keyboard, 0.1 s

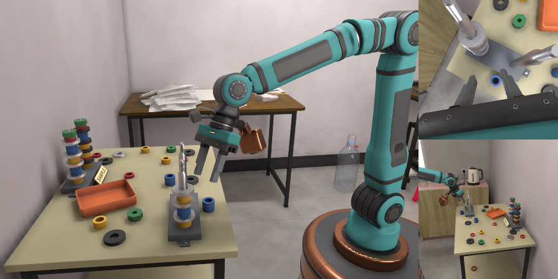R -10 370 730, -30 91 -30, -71 0 71, 48. Camera 489, 0 35 94, 100 1 0

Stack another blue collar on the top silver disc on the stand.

> d1 f11 w3
